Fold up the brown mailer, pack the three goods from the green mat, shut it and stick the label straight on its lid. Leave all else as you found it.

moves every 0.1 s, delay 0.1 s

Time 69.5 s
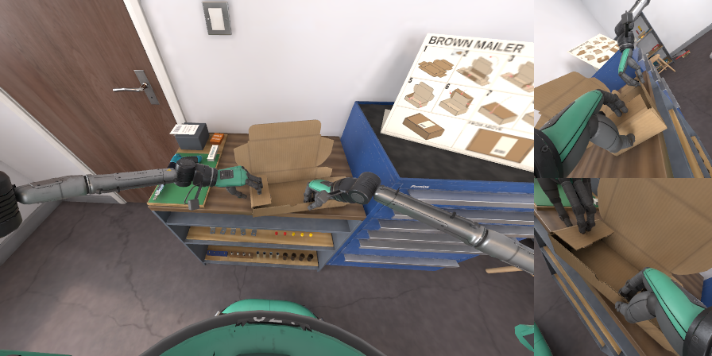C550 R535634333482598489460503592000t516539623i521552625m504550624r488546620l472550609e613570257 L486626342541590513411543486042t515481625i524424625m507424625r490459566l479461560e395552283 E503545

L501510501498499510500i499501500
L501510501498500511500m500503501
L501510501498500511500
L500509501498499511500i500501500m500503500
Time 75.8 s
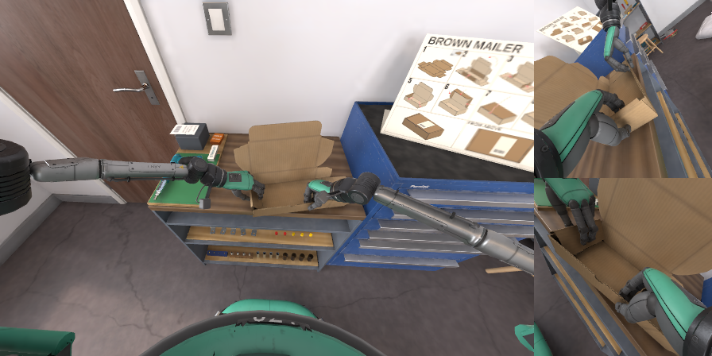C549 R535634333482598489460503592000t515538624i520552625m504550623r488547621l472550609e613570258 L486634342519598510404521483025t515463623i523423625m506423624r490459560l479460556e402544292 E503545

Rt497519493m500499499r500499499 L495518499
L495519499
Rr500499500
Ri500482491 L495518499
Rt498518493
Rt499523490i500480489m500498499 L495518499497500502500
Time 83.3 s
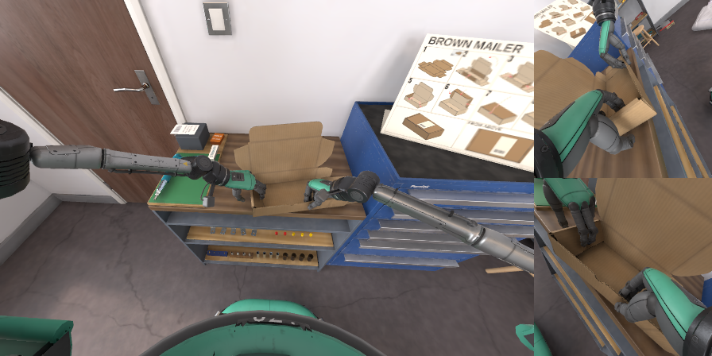C550 R535634334482598489460503592000t516537624i521550625m505548624r488544620l472549609e613570258 L485634342514599510403516482052t515482624i523416625m507416626r490461568l479461559e404540293 E503545

hold
Lm499502499
Li501502500r499498503
hold
Lr499498503
Li500502500m500501500r500498503
hold
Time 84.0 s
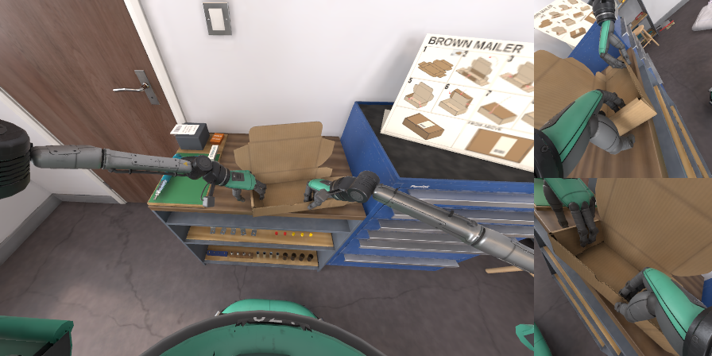C550 R535634334482598489460503592000t516537624i521550625m505548624r488544620l472549609e613570258 L485634342514599510403516482051t515482624i524417625m506417625r490459566l479460559e404540293 E503545

Lr500498503
Li499502500m501501500
Lr500499503
hold
Li500501500m500500501
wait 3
Lr499500503
hold
Lt500501500
L500507500t500497500r500500501
L501505500497501503500i500501500
L501504500i500500501r501500500
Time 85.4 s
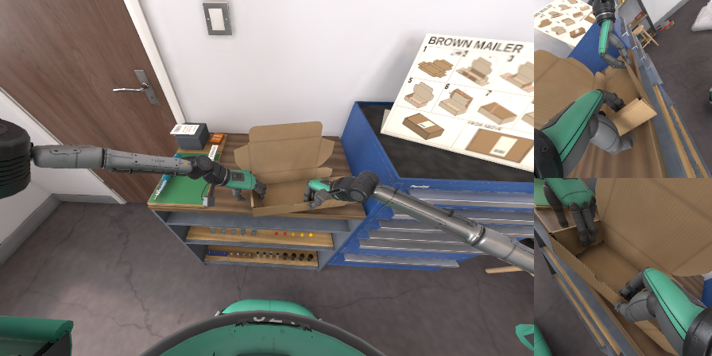C550 R535634334482598489460503592000t516537624i521550625m505548624r488544620l472549609e613570258 L485634342513599509403514482049t515481624i524417625m506416626r490460566l479461559e404539294 E503545

L502502501498500503500t500497500i500500501
Li500500499r500500501
Li500497499
L500502500499500501500t500498500
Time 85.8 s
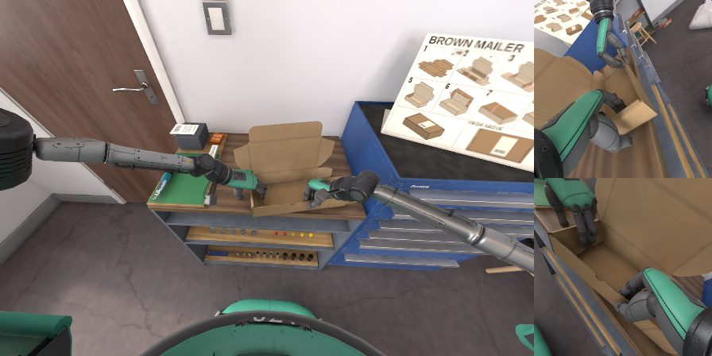C550 R535634334482598489460503592000t516538624i521551625m505548624r488544620l472549609e612570258 L486634342510599508402512482047t515478624i524416625m506416626r490460565l479460559e406537295 E503545

hold
Lt500498500
hold
L500503500t500498500
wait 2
Lt499499500
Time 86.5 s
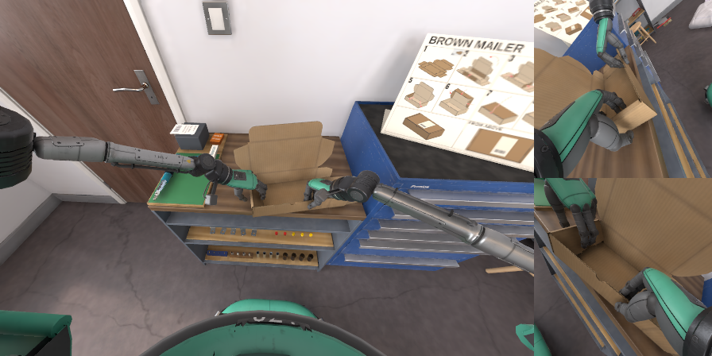C550 R535634334482598489460503592000t516538624i521551625m505548624r488544620l472549609e613570258 L486634342510599508402511482045t515475624i524413625m506416626r490460566l479461560e406537295 E503545

L499504500t499499500
Lt500499500
Lt500499500
Lt500499500
Lt500499500
Lt500498499i500504500m500504499r500499500
Lt500496499r500499499l500500499
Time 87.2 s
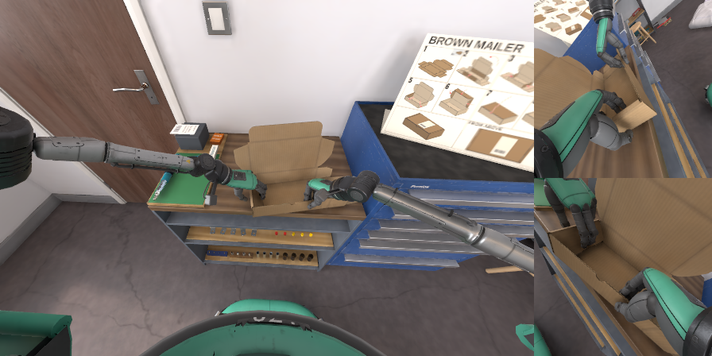C550 R535634334482598489460503592000t516538624i521551625m505548624r488544620l472549609e612570258 L485634342510599508402511482043t515473624i524414625m506416626r490460565l479461559e406537295 E503545

Li500504500m500504499r500499498l500500498
Li500503500m500504499
Lt500498500m500504500
Ll500500499
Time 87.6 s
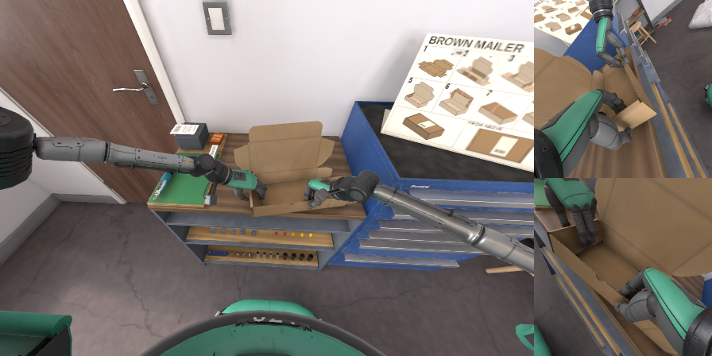C550 R535634334482598489460503592000t516538624i521551625m505548624r488544620l472549609e612570258 L485634342510599508402511482036t515469623i524418625m506419625r490459563l479460558e406537295 E503545

L499503500t500498500i500502500m500503500
Lt500498500i500502500m500504500
Rt499534482r501498499 Li500502500
Lt500498500i500502500m500504499
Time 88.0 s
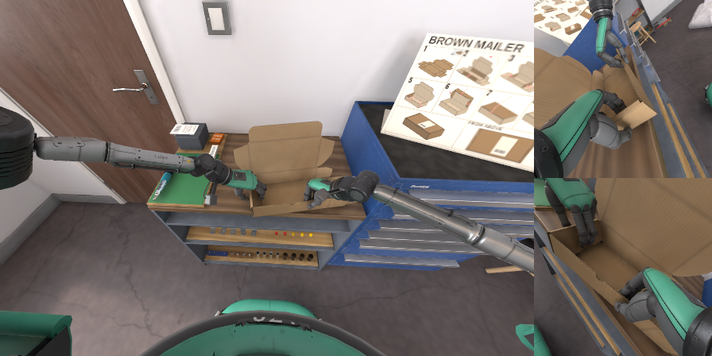C550 R535634334482598489460503592000t516538624i521551625m505548624r488544620l472549609e612570258 L485634342510599508402511482032t515467623i524420625m506421625r490459563l479460557e406537295 E503545

Li500503500m500504499
Lt500498500m500504499
hold
Li500502500m500504500
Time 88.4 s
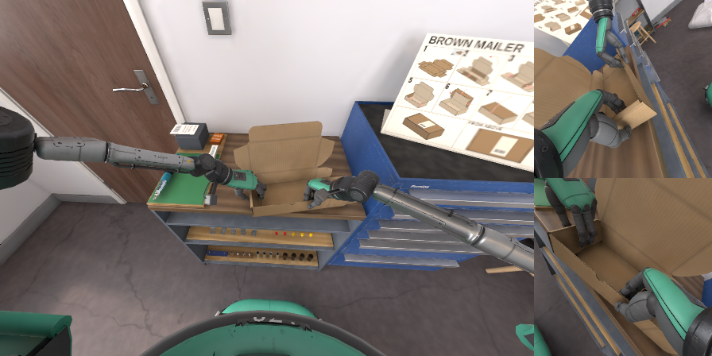C550 R535634334482598489460503592000t516538624i521551625m505548624r488544620l472549609e612570258 L485634342510599508402511482028t516465623i524422625m507422625r490459563l479460557e406537295 E503545

Lt500499500
Li500502500
Lt500498500i500502500m500504499
Li500503500
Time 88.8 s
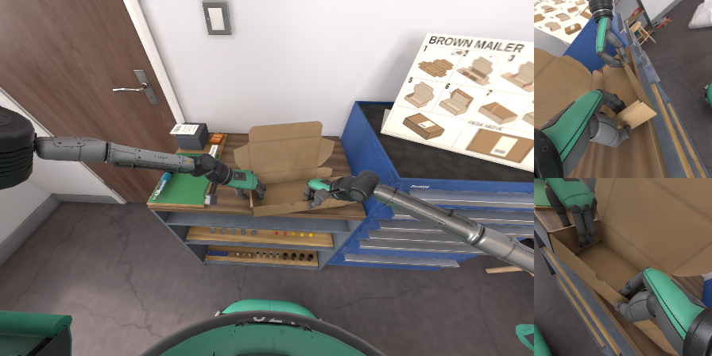C550 R535634334482598489460503592000t516538624i521551625m505548624r488544620l472549609e612570258 L485634342510599508402511482026t516464623i524423625m507423625r490459563l479460557e406537295 E503545

R501507499 L500500500m500505499
L500497500t500498499
R501507499 L500497500t500497499i499503500
Lt500495498m499504499r500500499
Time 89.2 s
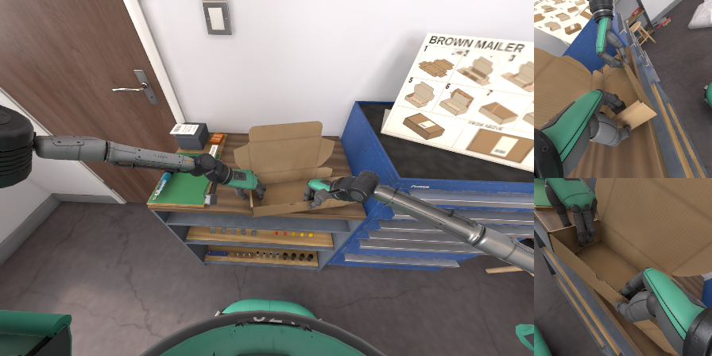C550 R535634334482598489460503592000t516538624i521551625m505548624r488544620l472549609e613570257 L486633341510599508402511482024t516464623i524425625m507425625r490459563l479460557e406536295 E503545

Lt500494498i500503499m499505499
Lt501494498i500503499l500500499
Lt501493498i500503499m500505499r500500499
Lt501492498i500503500m500505499
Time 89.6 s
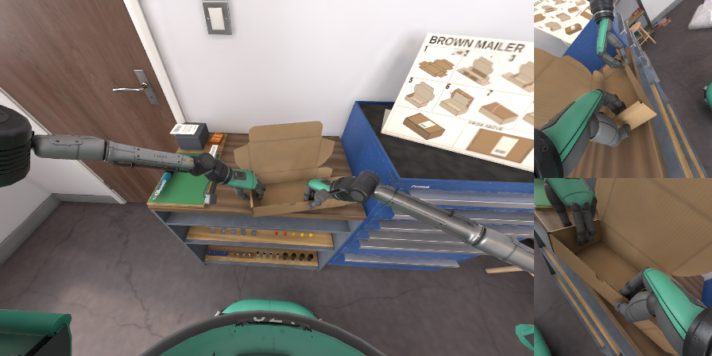C550 R535634334482598489460503592000t516538624i521551625m505549624r488544620l472549609e613570257 L486633341510599507402511482020t515462623i524427625m506427625r490459562l478460556e406536295 E503545

Lt501491497i500503500m500506499l501500499
L501499501t501490496i500504499r500500499
Lt501488496i499505499m500507498
Lt501487495m500507498l500499499
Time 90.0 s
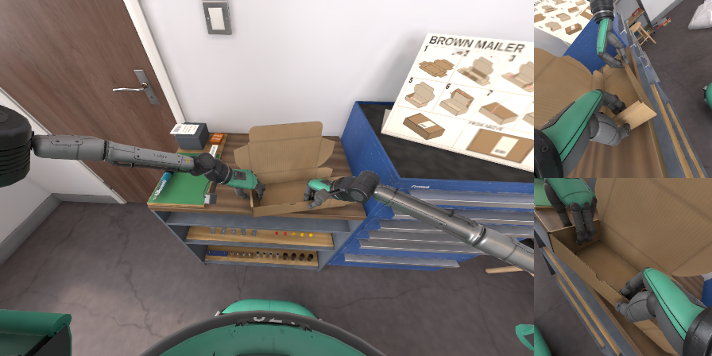C550 R535634334482598489460503592000t516538624i521551625m505549624r488544620l472549609e613570257 L485633341510599507402511482017t515461623i524429625m506429625r490459561l479460556e406536295 E503545

Lt502486495i499504500m500507498r500499499
Lt502485494i500505499m500507498
Lt502484494m500507498
Lt502482493i500505499m500508498r499500499l500500499
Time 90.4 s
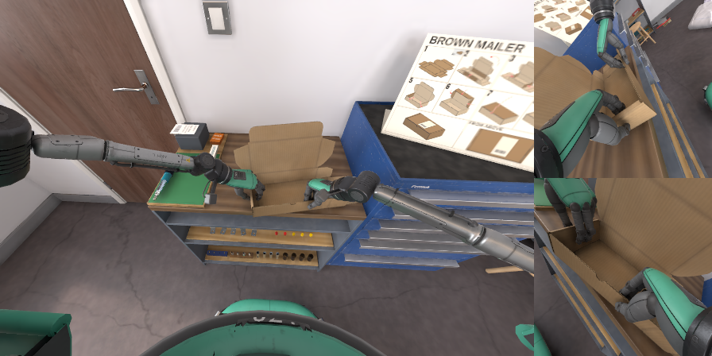C550 R535634334482598489460503592000t516538624i521551625m505548624r488544620l472549609e613570257 L485633341510599507402511482014t515460622i523431625m506431625r490458560l479459555e406536295 E503545

Lt502481492i499505499m500508497
Lt502480492i499506499m499509497
Lt502479491i499507498m499510496r500500499
Lt503479490i499508498
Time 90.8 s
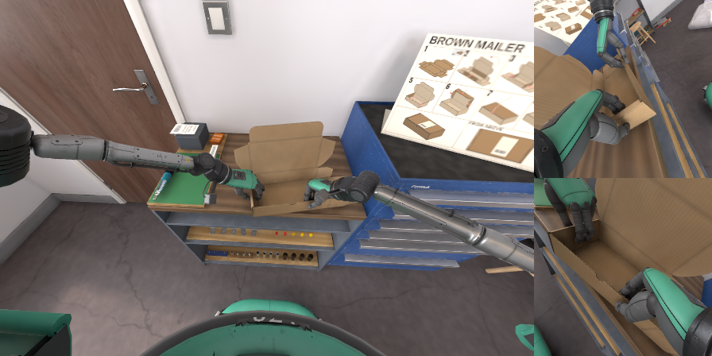C550 R535634334482598489460503592000t516538624i521551625m505549624r488544620l472549609e613570257 L485633341509599507402511482012t515458623i523432624m506432625r490459559l478459554e406536295 E503545

Lt503478489m500511496l501500499
Lt503477489i499508498r500499499
Lt504476489i500508498m500511496
Lt504475488i500509498m499512496
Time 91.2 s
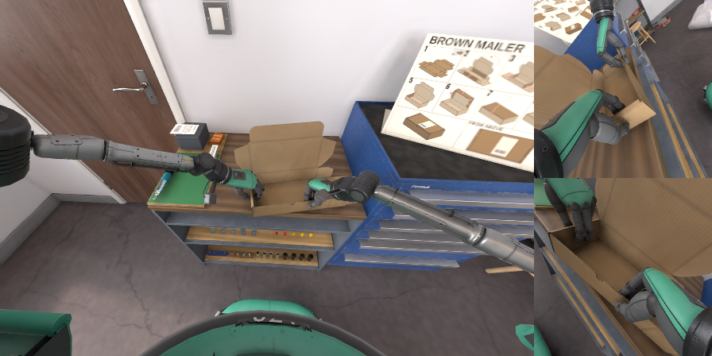C550 R535634334482598489460503592000t516538624i521551625m505548624r488544620l472549609e613570257 L485633341509599507402511482010t515458622i523433624m506433625r490458558l479459553e406536295 E503545

L501500501t504474487m499512495l500499499
L500500500t504474486i499510497m499513495r500500499
L500500500t504474486m500513494
Lt504472485i498512496m500515493
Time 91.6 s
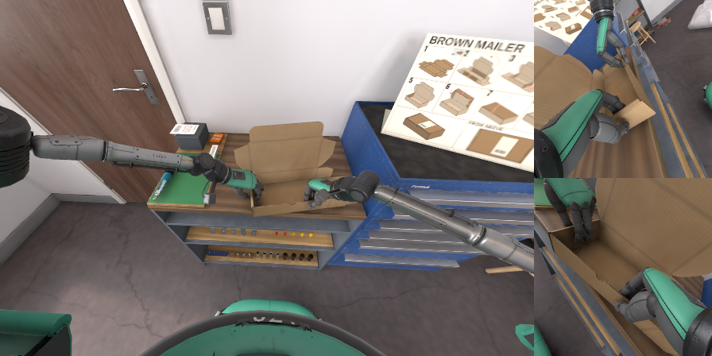C550 R535634334482598489460503592000t516538624i521551625m505549624r488544620l472549609e613570257 L485633341510599507402511482008t515456622i524433625m506433625r490458558l478459552e406536294 E503545

hold
Lt504471484i498513496m499516493r500499499l500500499
Lt505470483i499514496m499517493
hold
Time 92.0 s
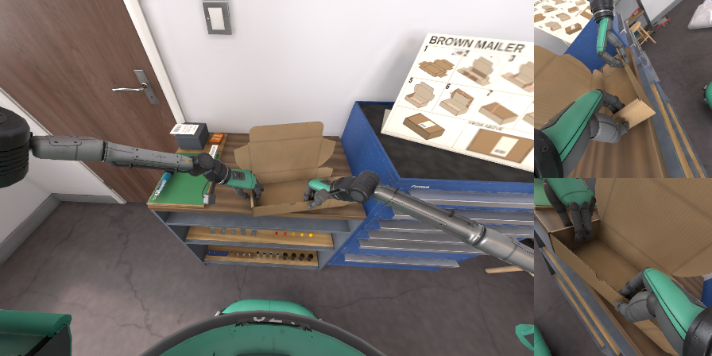C550 R535634334482598489460503592000t516538624i521551625m505549624r488544620l472549609e613570257 L485633341510599507402511482007t515456622i523434624m506433625r490457557l478458552e406536294 E503545

Rt498534483m500496497r500499499
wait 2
L501501500
L501503500500500499500
L500503499500500494500
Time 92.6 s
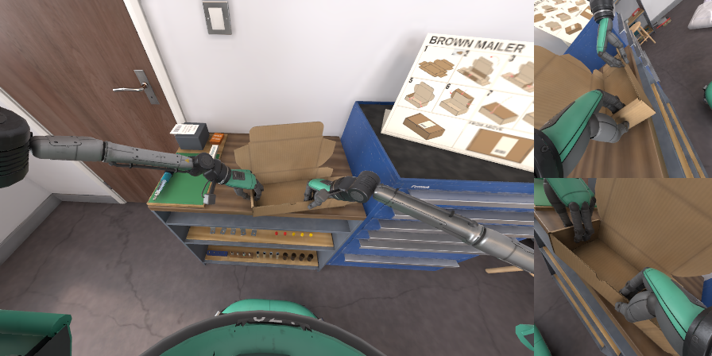C550 R535634334482598489460503592000t515538624i521551625m504549623r488545620l472549609e613570257 L485633341510599508402511482007t515455622i524434625m506433625r490457557l478459551e405537294 E503545

L499502499501500489500
L498502499501501487500
L498502499502501486500
L498502499502500485500
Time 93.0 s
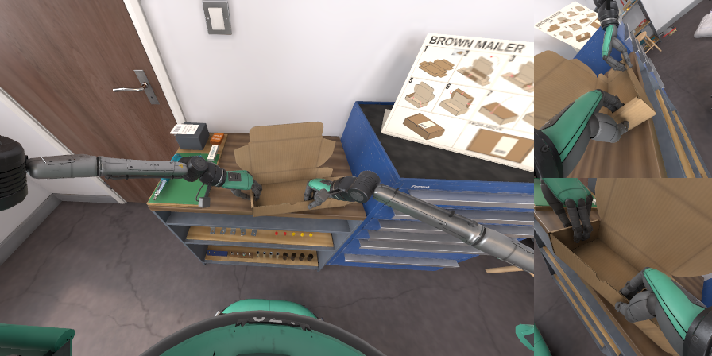C550 R535634334482598489460503592000t515538624i521551625m504549623r488545620l472549609e613570257 L484634341525596509405526483006t515454622i524433625m506433625r490457557l478459551e398550286 E503545

L498501499502500485500t504473484i498515495m499518491r500500499
L499501499501500487500
L499500499501500490500
L500500500501500494500t505476486i498517494m500520490
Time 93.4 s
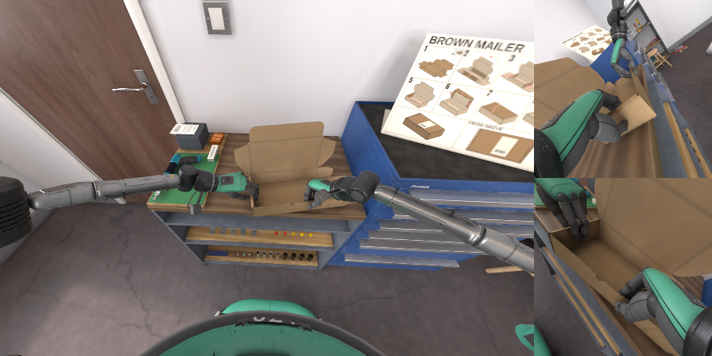C550 R535634334482598489460503592000t515538624i521551625m504549623r488545620l472549609e613570257 L484634341542590512412544484005t515452621i524432625m505432626r490457556l478459551e395560280 E503545

Rm500497498
hold
hold
Rt497530485i498477488m501498499r500499500 L502500500499501506500t504480490i497515495m499519491
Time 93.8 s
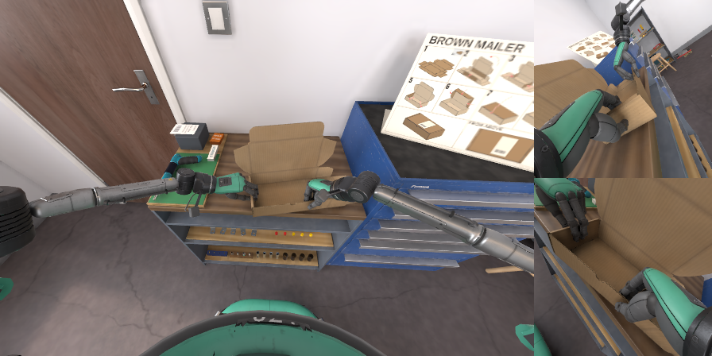C550 R535634334482598489460503592000t515538624i521551625m504549623r488545620l472549609e613570257 L484634341545589513413546484005t515452620i524432625m507432626r490457556l478459551e395560279 E503545

Rt497528487i498479489m500499500 L504501500499501512500t503483492i497514495m499517492
Rt496525489i498480490m500499500 L505501501499501515500t503485493i498513496
Rt496524490 L504503501498500516500t502485493i499511496m498515493
Rt496523490i498481491m500499499 L504506501497499515500t502485494i499510497m499514494
